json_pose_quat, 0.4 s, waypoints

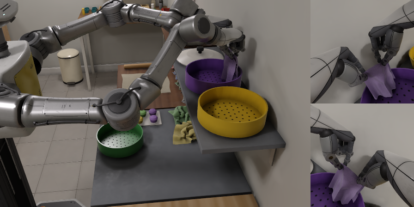R 886 -37 476, 36 25 -90, 89 21 41, 0, tips 17 43 135, 17 59 136, 7 48 70, -11 46 62. L 885 38 475, 36 -25 -90, -89 21 -41, 0, tips 17 -44 133, 19 -60 135, 7 -49 68, -11 -46 60. Base. Camera 524 -1027 919, 6 84 -54, 100 -9 -3
{"right": {"position": [0.886, -0.037, 0.476], "rotation": [0.067, 0.593, 0.773, 0.215], "gripper": 0.000, "thumb": [0.017, 0.043, 0.135], "index": [0.017, 0.059, 0.136], "middle": [0.007, 0.048, 0.070], "ring": [-0.011, 0.046, 0.062]}, "left": {"position": [0.885, 0.038, 0.475], "rotation": [0.067, -0.591, 0.775, -0.214], "gripper": 0.000, "thumb": [0.017, -0.044, 0.133], "index": [0.019, -0.060, 0.135], "middle": [0.007, -0.049, 0.068], "ring": [-0.011, -0.046, 0.060]}, "base": [0.000, 0.000, 0.000]}

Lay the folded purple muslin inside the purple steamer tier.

{"right": {"position": [0.811, -0.037, 0.403], "rotation": [-0.065, 0.620, 0.774, 0.110], "thumb": [0.018, 0.051, 0.133], "index": [0.019, 0.051, 0.134]}, "left": {"position": [0.811, 0.037, 0.402], "rotation": [-0.064, -0.617, 0.777, -0.112], "thumb": [0.018, -0.054, 0.130], "index": [0.020, -0.048, 0.131], "middle": [0.007, -0.048, 0.068], "ring": [-0.011, -0.046, 0.061]}}
